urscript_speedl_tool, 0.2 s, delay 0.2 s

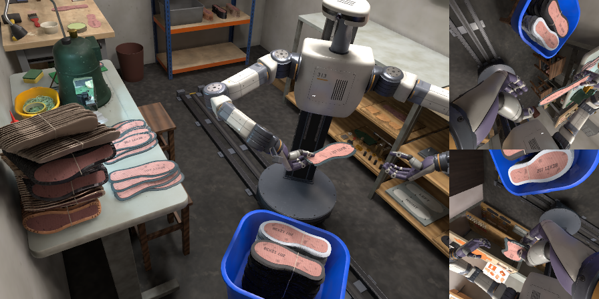R 349 787 892, 97 -2 25, 4 100 -8, 0, tips 15 36 124, 21 51 125, 4 51 125, -12 47 122, -28 49 109. L 635 788 896, -81 -2 59, 15 -97 17, 40, tips 15 -19 124, 21 -74 125, 4 -74 125, -13 -74 122, -28 -77 109. Base. Camera 1706, 4 65 76, 100 -6 0

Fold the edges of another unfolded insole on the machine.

speedl(in_tool([0.000, 0.000, 0.000, 0.00, 0.00, 0.00]), a=5) # right
rq_move(255) # right
set_thumb([0.000, 0.000, 0.000]) # right
set_index([0.000, 0.000, 0.000]) # right
set_middle([0.000, 0.000, 0.000]) # right
set_ring([0.000, 0.000, 0.000]) # right
set_little([0.000, 0.000, 0.000]) # right
speedl(in_tool([0.000, 0.000, 0.000, 0.00, 0.00, 0.00]), a=5) # left
rq_move(149) # left
set_thumb([0.000, 0.000, 0.000]) # left
set_index([0.000, 0.000, 0.000]) # left
set_middle([0.000, 0.000, 0.000]) # left
set_ring([0.000, 0.000, 0.000]) # left
set_little([0.000, 0.000, 0.000]) # left
set_base([0.013, 0.013, 0.28])
